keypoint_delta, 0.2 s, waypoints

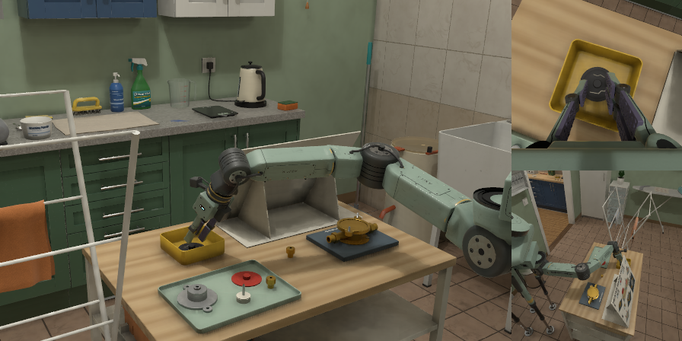R -142 629 1361, -42 86 30, 59 0 81, 30. Base. Camera 681, 1 31 95, 100 -3 0

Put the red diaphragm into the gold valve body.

R509468498496498493492499495 B500500500
